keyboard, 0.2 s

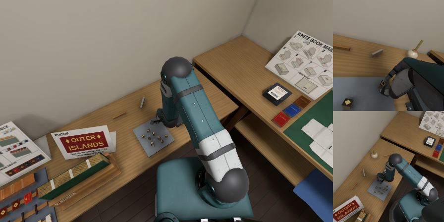R -65 868 477, -34 94 -1, -2 0 100, 12, tips 15 28 125, 15 66 126, 6 43 74. Base. Head -2 58. Camera 923, 0 85 53, 100 0 0

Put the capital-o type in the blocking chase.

> a1 f4 w1 x8 thumb 0 6 0 index 1 -6 0
